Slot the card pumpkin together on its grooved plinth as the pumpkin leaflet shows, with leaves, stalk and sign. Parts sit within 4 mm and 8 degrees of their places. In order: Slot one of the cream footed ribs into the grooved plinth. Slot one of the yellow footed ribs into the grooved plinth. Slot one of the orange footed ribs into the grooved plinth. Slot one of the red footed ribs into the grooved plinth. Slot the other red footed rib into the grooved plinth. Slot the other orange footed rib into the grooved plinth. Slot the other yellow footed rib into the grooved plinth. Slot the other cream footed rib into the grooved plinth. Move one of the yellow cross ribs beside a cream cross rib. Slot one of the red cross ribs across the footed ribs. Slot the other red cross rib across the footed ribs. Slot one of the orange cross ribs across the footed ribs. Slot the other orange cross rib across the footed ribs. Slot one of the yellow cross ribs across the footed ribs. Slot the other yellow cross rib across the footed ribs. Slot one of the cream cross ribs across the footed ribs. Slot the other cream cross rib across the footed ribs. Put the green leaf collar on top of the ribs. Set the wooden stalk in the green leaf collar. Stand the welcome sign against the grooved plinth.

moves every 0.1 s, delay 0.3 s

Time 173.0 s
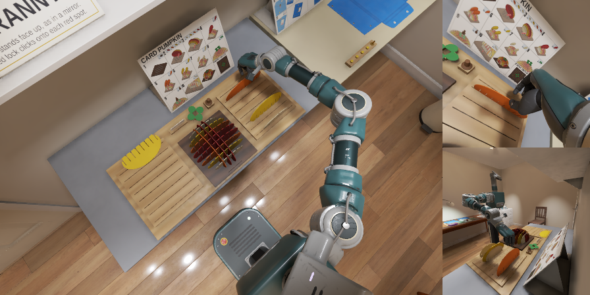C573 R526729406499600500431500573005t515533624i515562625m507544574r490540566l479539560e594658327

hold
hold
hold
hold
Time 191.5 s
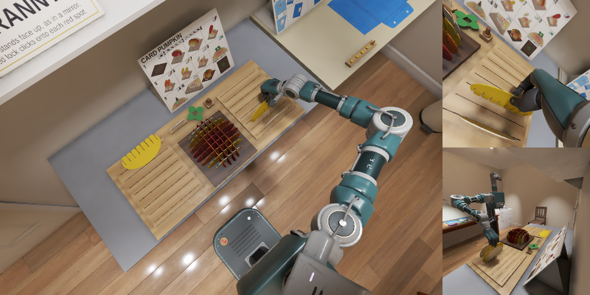C573 R551740381506600493435509575000t515538625i517551626m506544567r490541560l478541554e621658313

R499453497
R494447495500496501500
R487448491500492501500
R479457485501487501500
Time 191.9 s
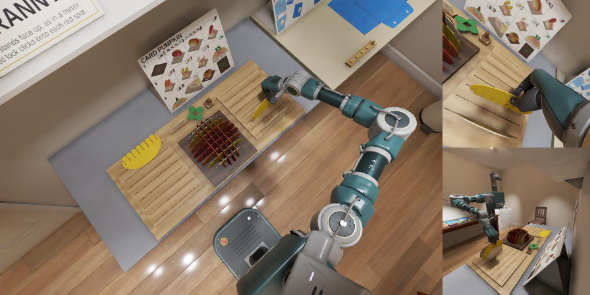C573 R551732381506600493435509575000t515538625i517551626m506544567r490541560l478541554e623656312

R473467480501483501500
R469477478501480501500
R468483477501480502500
R468488476500480502500
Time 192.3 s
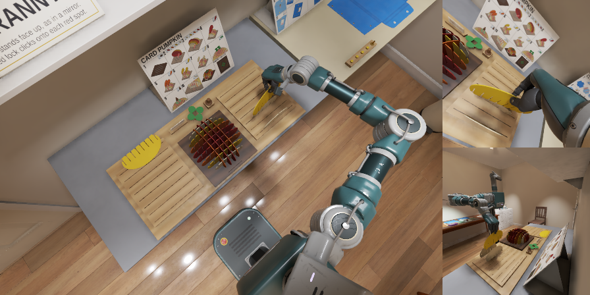C573 R547712378505600495427508568000t515538625i517551626m506544567r490541560l478541554e625654310

R469489474500480502500
R468489472500480502500
R468490470501480502500
R468492467500480503500
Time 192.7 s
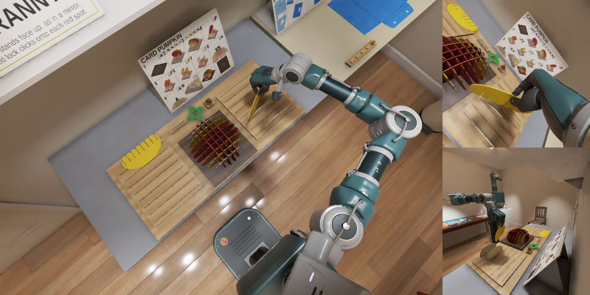C573 R534704369504600497411505545000t515538625i517551626m506544567r490541560l478541554e622654313

R468494464500480503500
R467496462500480503500
R466499462500480502500
R465502464499480502500
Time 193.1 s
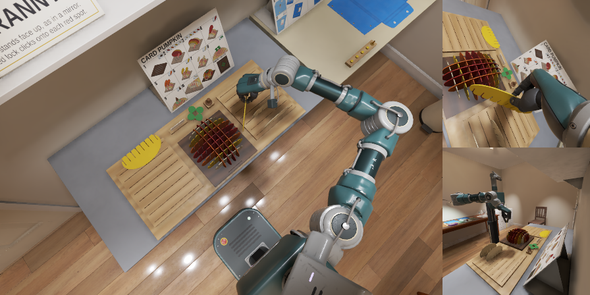C573 R521701357502600499402502518000t515538625i517551626m506544567r490541560l478541554e617654317

R465504466499480502500
R466506468499480503500e474492513
R466506469499481503500
R465506471500481503500
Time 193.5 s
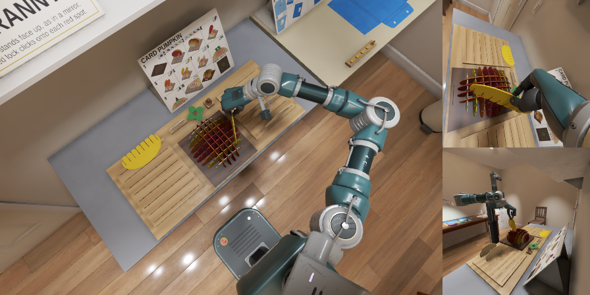C573 R507700342499600499401499490000t515538625i517551626m506544567r490541560l478541554e609656321

R465509470499481502500
R469510474499483502500
R474511479499485502500
R484513486499491501500
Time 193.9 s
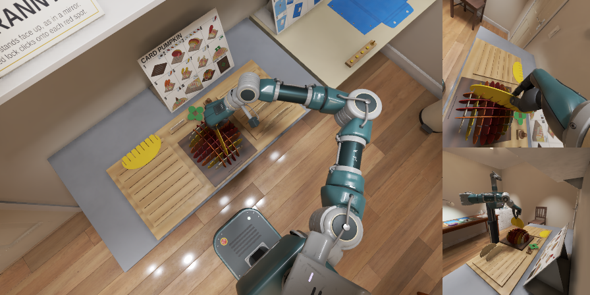C573 R493703330496600498407495463000t515538625i517551626m506544567r490541560l478541554e596655326

R493516492500496501500e491506501
R499511497
hold
R500500499500500500500
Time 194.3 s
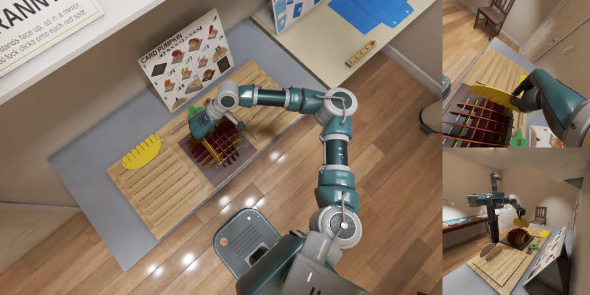C573 R482708321495600495417493444000t515538625i517551626m506544567r490541560l478541554e584659329

hold
hold
hold
R500503498500498500500
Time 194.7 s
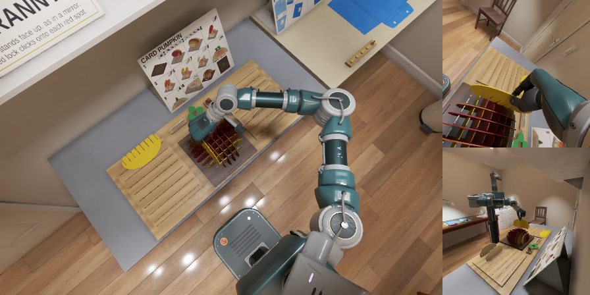C573 R482711321494600495418492444000t515538625i517551626m506544567r490541560l478541554e584659329

R500507498500497500500
R499512499
R499515499501499500500
R500519498
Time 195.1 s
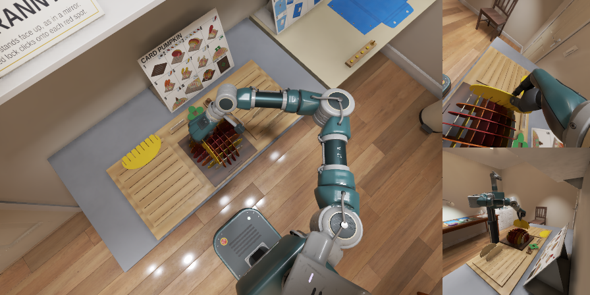C573 R482712321494600495419492442000t515538625i517551626m506544567r490541560l478541554e583659329

R501521498
R501521499
R501518499
R500511499
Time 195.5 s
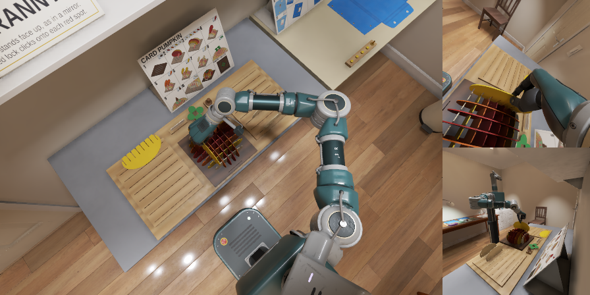C573 R482718321494600495420493441000t515538625i517551626m506544567r490541560l478541554e582662329

hold
hold
hold
hold
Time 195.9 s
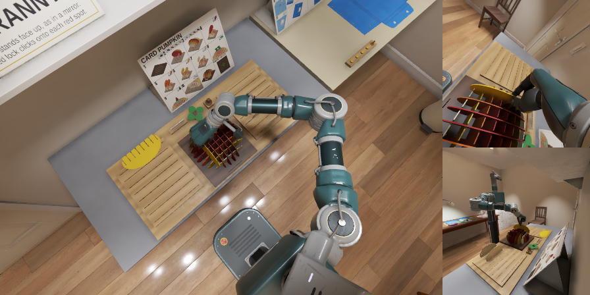C573 R482725321494600495420493441000t515538625i517551626m506544567r490541560l478541554e582666328

R500504498e499498501
R500509497
R499512497
R499512498501500499500
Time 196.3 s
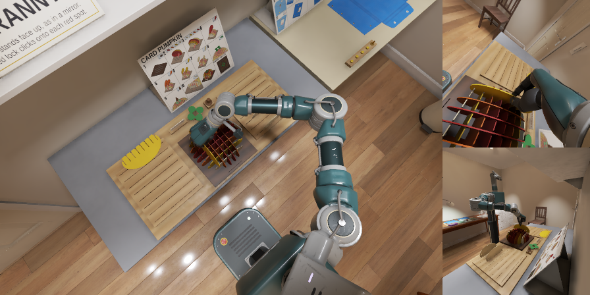C573 R482725321494600495419493441000t515538625i517551626m506544567r490541560l478541554e582666328

R499511498503500497500
R499508497504500495500
R498507496505500494500
R499507497505500493500
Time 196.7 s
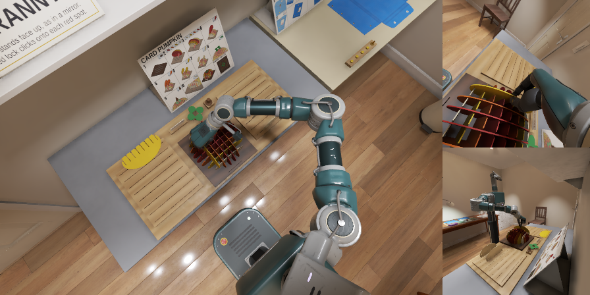C573 R482730321495600496419494441000t515538625i517551626m506544567r490541560l478541554e581667329

R499509497505500493500
R499511498505500493500
R499510498505500494500
R499508498504500495500
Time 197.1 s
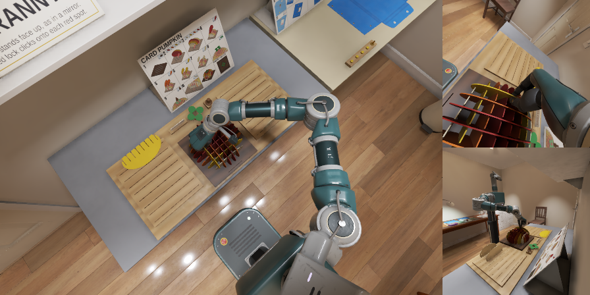C573 R481733321504600503419505441000t515538625i517551626m506544567r490541560l478541554e577666329

R499505498
hold
R500500499
hold
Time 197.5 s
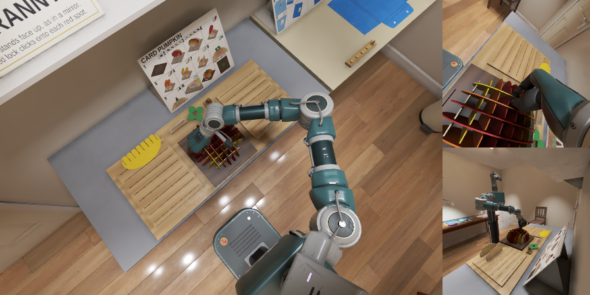C573 R481737321512599508420515442000t515538625i517551626m506544567r490541560l478541554e573665329

hold
hold
Rt501505498i501496499
Rt500502500i500499500
Rt500499500i500501500
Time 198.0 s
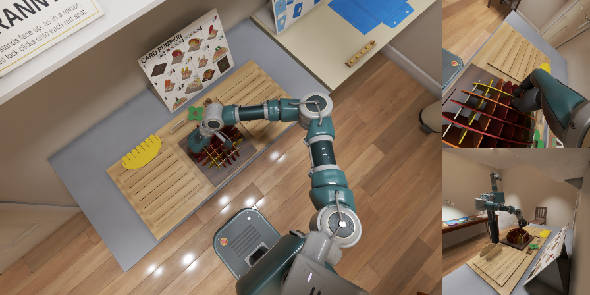C573 R481737321512599509420515442000t515538625i517551625m506544567r490541560l478541554e572665329

Rt500499500
Rt500498500i499503500
Rt500498500i499506501
Rt500495500i498511501m500500501r500500501l500500501
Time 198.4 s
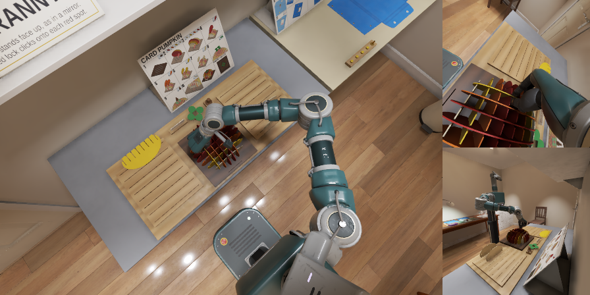C573 R481737321512599509420515442000t515537625i517551626m506544567r490541560l478541554e572665329

Rt500495499i498518500m500500504r500500502l500499502
Rt500497499i498515500m500500505r500500504l500499504
Rt500500499i499506499m500500505l501498503
Ri500498499m500500502r500500503l501499503
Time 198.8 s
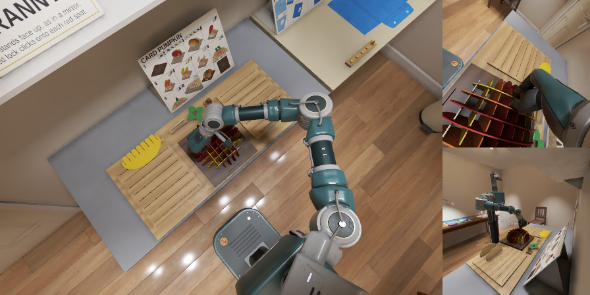C573 R481738321512599509420515442000t515534625i516552626m506544568r490541560l478541554e572665329

Rt500501500m500500502r500500502
R500498498r500500502
R500493498l500500501
R499486499
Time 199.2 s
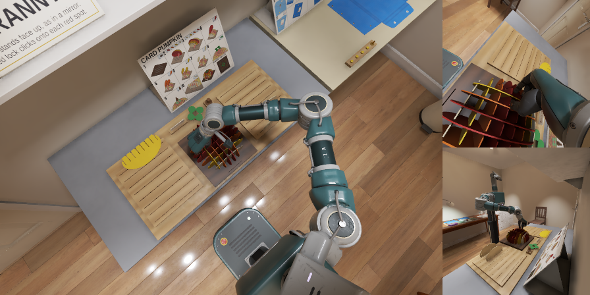C573 R481738321512599509420515442008t515531624i515564626m506544573r490541564l479539558e572665329

R499477499
R499471498e500485502
R499470498
R500474499
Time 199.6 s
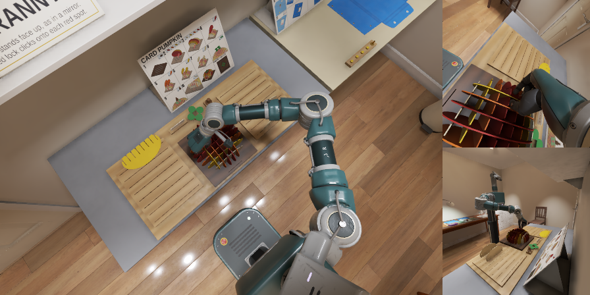C573 R481735321512599509420515442006t515532624i515561625m506544574r490541566l479539560e572664330

R501484499
hold
hold
R499500498
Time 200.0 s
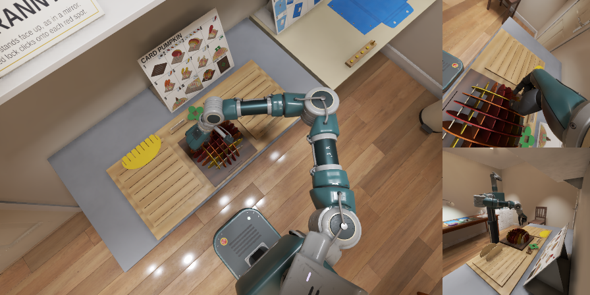C573 R481724321512599509420515442006t515532624i515561625m506544574r490541566l479539560e573659330

hold
B503507500
B508518500
B515533500
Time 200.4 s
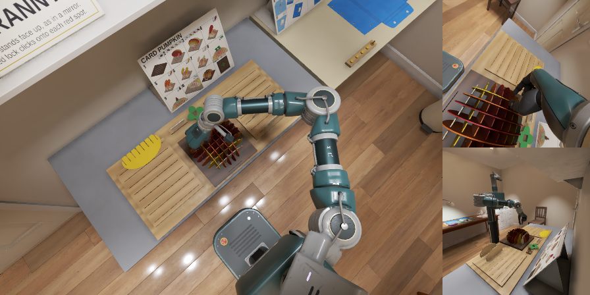C573 R481722321512599509420515442006t515532624i515561625m506544574r490541566l479539560e574658330

B520544500
B524553500
B526557500
B526559500
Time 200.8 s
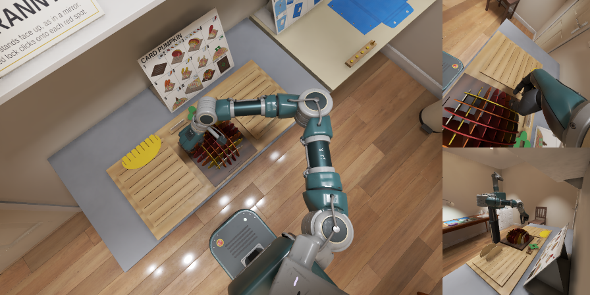C573 R472722318512599509420515442006t515532624i515561625m506544574r490541566l479539560e566658328

B525555499
B522549499
B518539500
B512527500
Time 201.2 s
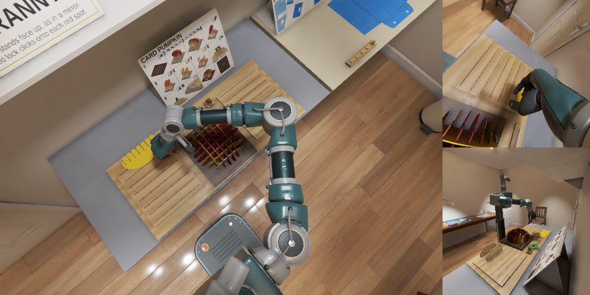C573 R447723311512599509420515442006t515532624i515561625m506544574r490541566l479539560e543658321

B506513500
R502499500500500500500
R503499500
hold
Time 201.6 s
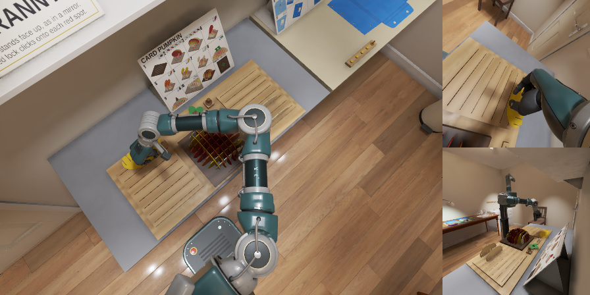C573 R431723306512599509420515442006t515532624i515561625m506544574r490541566l479539560e525658316

hold
hold
hold
hold
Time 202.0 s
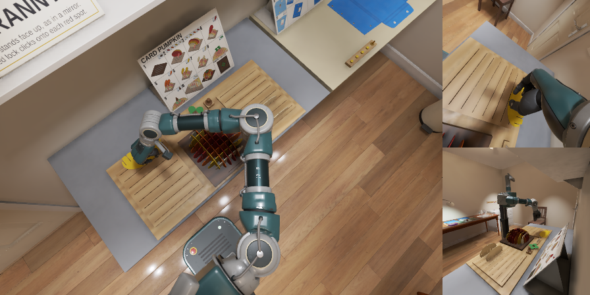C573 R433722307512599509420515442006t515532624i515561625m506544574r490541566l479539560e525658316

hold
Ri500501500
Rt500494502i500509502m500500506
Rt500479503i501523503m499505525
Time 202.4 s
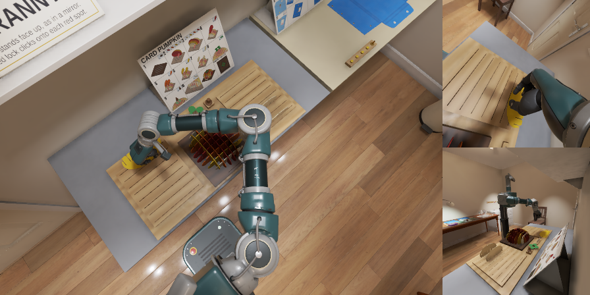C573 R432723306512599509420515442006t515532624i515561625m506544574r490541566l479539560e524658316

Rt500467501i504534501m498529545
Rt500465498i505534497m496559543
Rt500474496i506522496m499549525
Ri505511497m503532506
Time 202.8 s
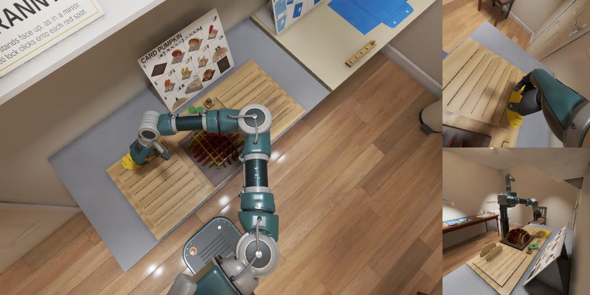C573 R432722306512599509420515442026t515520627i516577628m507544590r490541566l479539560e524658316

Rm503515499
hold
Rm501505500
hold
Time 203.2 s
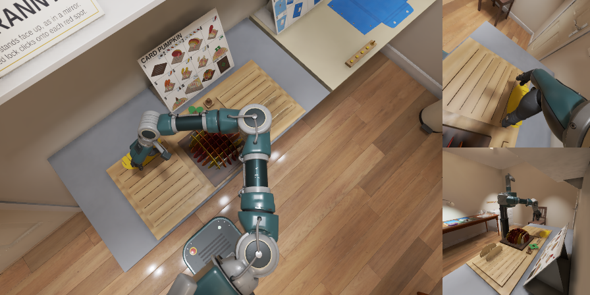C573 R432722306512599509420515442096t515489623i523605624m505599626r490541566l479539560e524658316

R499499499500501500500t500508501i500496501m501495500
R497499500500504499500t500514501i500491501m500489500
R494499502501508499500t500515501i500488501m500488500
R491498504502513498500t500513500i500488500m500488500
R489498506502517498500t500513500i500489500m500488500
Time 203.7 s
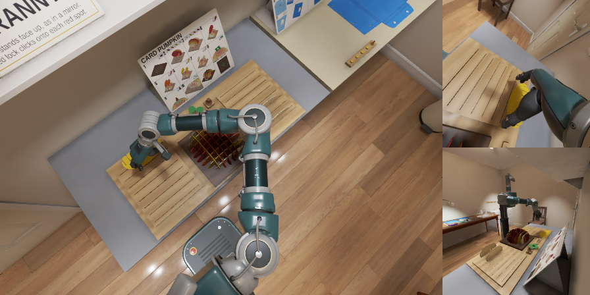C573 R432722306512599508420515442096t515489623i523605625m506605625r490541566l479539560e524658316

R488498507501519498500t500514500i500489500m500488500
R488499507501520497500t500513500i500488500m500488500
R487499508501520497500t500505500i500489500m500488500
R487500507501520497500t500502500i500494500m500495500e485492500
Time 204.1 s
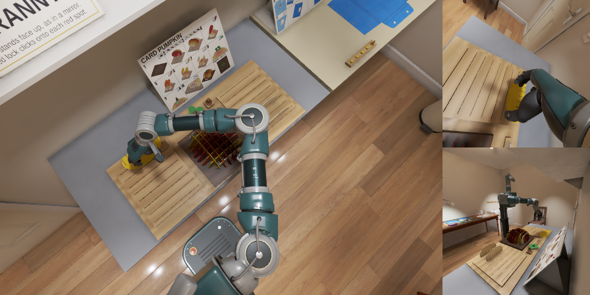C573 R429722308516598508412518457067t515507624i523590625m506590625r490541566l479539560e522657316

R487501508501520497500t500502500i500495500m500495500
R487502508501520497500
R488504508501520497500l500500499
R488505508501520497500t500499500
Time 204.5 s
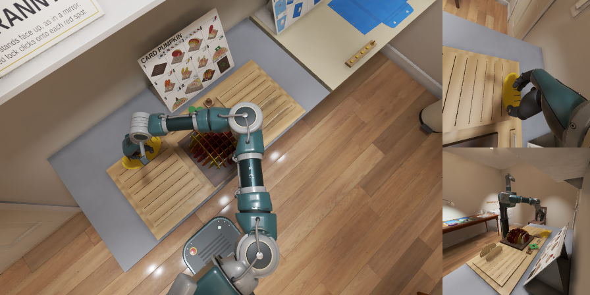C573 R424722312522598503404522483044t515518624i523577626m506576625r490541566l479539560e517655316

R488507508500520497500t500502500i500498500m500498500
R487510509500520497500t500501500i500499500m500499500l501500500
R487514510500520497500m500501500
R486517510500520497500m500501500e477504496
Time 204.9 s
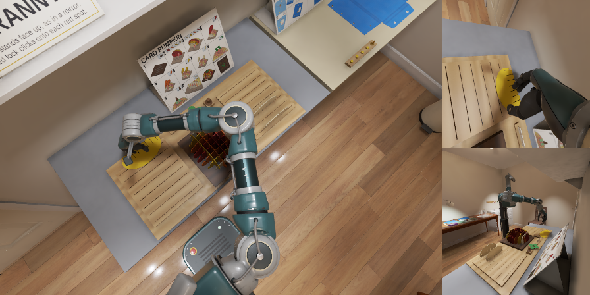C573 R419724316526596496404526511039t515520624i523574626m506574625r490541566l478539559e510653315

R485521511499520497500
R484523512499520498500
R484527513499520498500
R484531514499520498500
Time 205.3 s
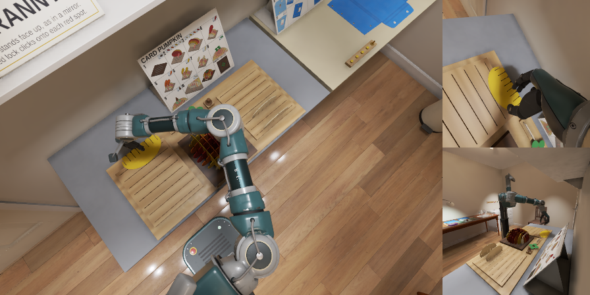C573 R413729320528595487413531537038t515520624i523573626m506573625r490541566l479539559e502655314

R484531514499518498500
R486529512500515498500
R491525507500510499500
R495519502
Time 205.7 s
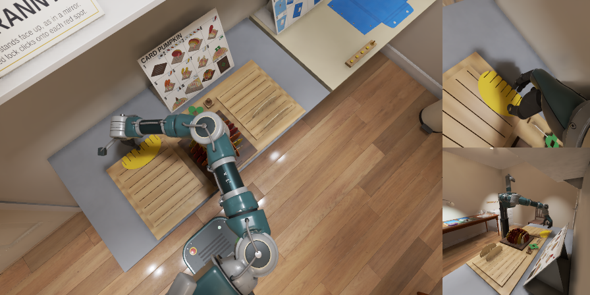C573 R406740325526594477428535560038t515521624i523573626m506574625r490541566l479539559e491661310

R499509500e491505495
R500502499501500500500e496500496
hold
hold
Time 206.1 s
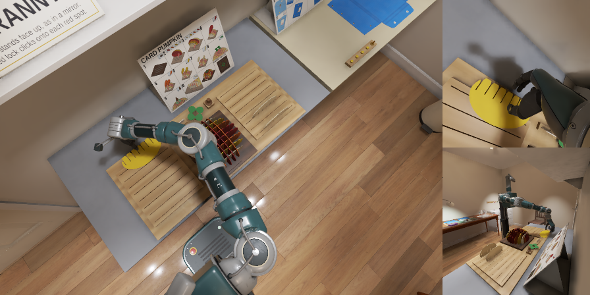C573 R402751329524593471438538569038t515521624i523573626m506574625r490541566l479539559e483669306

hold
hold
R502505498
R503512498
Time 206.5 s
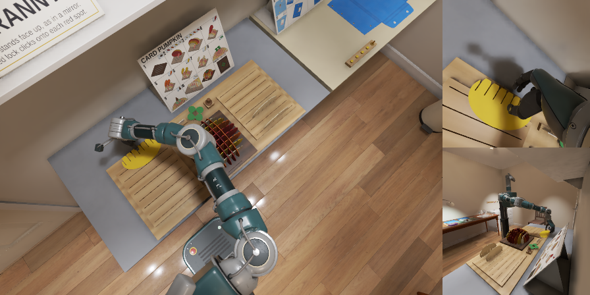C573 R402752329524593472438537570038t515521624i523573626m506574625r490541566l479539559e482669305

R503517498500501500500
R501517498
R500514498
R501509498
R503503495
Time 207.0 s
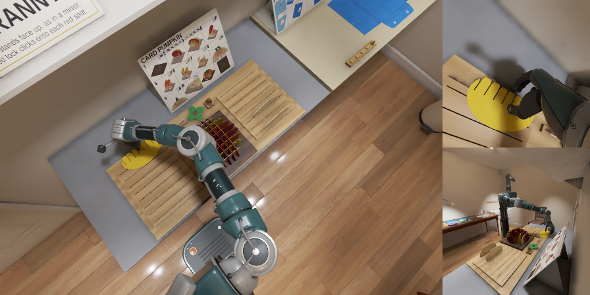C573 R402756329524593472439537570038t515521624i523573626m506574625r490541566l479539559e482671304

R505500492
R506498491
R507499491
R508501490m500496499
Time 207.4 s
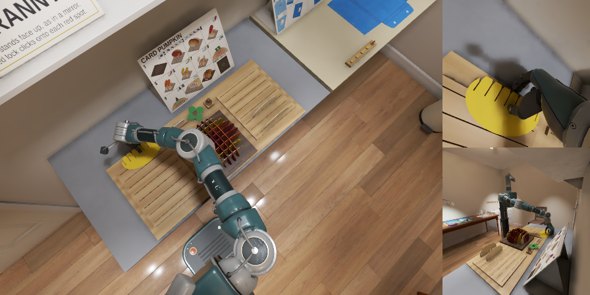C573 R403760328524593472439537570038t515521624i523573626m506574625r490541566l479539559e481674303

R509502489m500493499
R509502488e504498503
R509502488m500488498
R507501491m500485498
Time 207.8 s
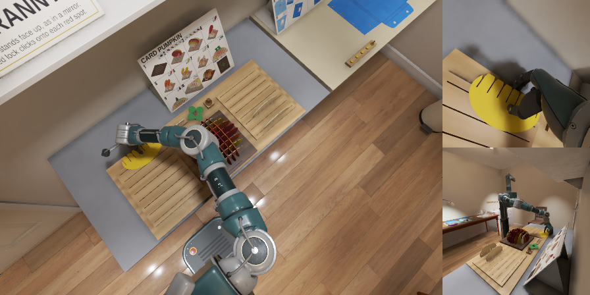C573 R404759326523593473439536570042t515521624i523574626m506582626r490541566l479539559e485672306

R504500494m499481498
R502500495m499478497
Rm499475496
R503500494m499474495
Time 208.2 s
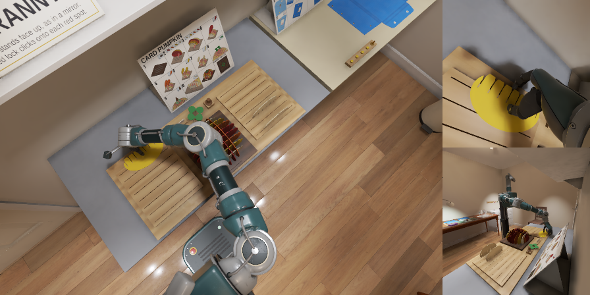C573 R406759325522594473438535571046t515520624i523573626m507590627r490541566l479539559e487670307

Rm499472494
Rm499470493
Rm499468492
R504500494m499466491
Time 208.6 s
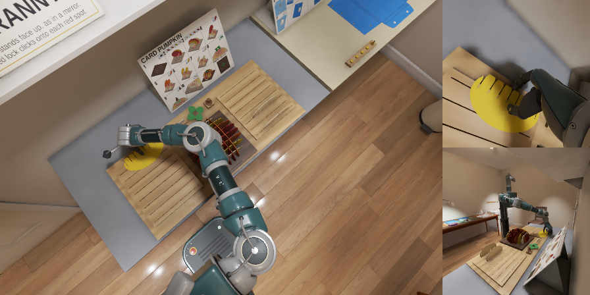C573 R406758325523593473439536570046t515521624i523573626m507589627r490541566l479539559e487670307

Rm499465490
Rt500498500i500502500m499484494
R500493498t500492500i500508500m500517505
R500485498500500500500t500487500i500513500m500524507
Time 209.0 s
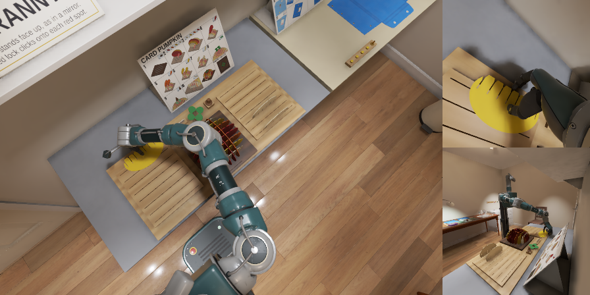C573 R406758324523593472439536570038t515521624i523573626m507573625r490541566l479539559e487670307

R504474494503499502500t500483500i500517500m500528506
R511469487506499505500t500482500i500517500m500527502
R516477481508499507500t500486500i500513500m500520500e526478512
R518490477508499507500
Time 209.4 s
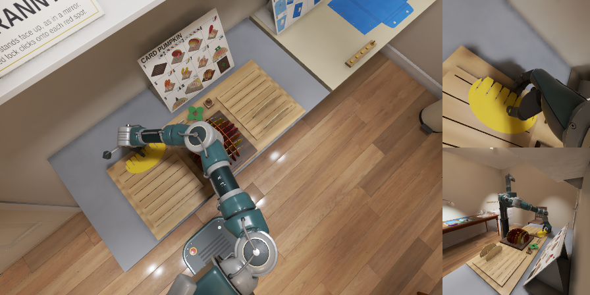C573 R407756323524593472439537570047t515514624i523580626m506571624r490541566l479539559e488669308

R514503481506499505500
R508510488503500503500
R503511495501500501500
hold
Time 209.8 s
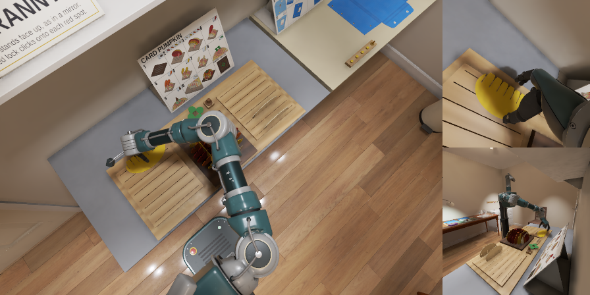C573 R413747318516597482435524572088t515495625i523599626m506598626r490541566l479539559e498660313

hold
hold
hold
R503507498
